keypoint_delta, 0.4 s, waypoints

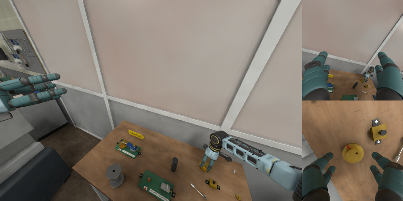R 366 669 366, -1 100 0, -67 -1 -74, 88, tips 19 -52 131, 19 52 131, -19 52 131, -19 -52 131. L -279 117 269, 62 7 78, 73 -40 -55, 112, tips 19 66 131, 19 -66 131, -19 -66 131, -19 66 131. Base. Camera 737, 0 50 86, 100 0 0

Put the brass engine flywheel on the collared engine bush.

R499512500498499498506501502t500499500i500500500m500500500r500500500 L499500499500500500500500501 B500500500
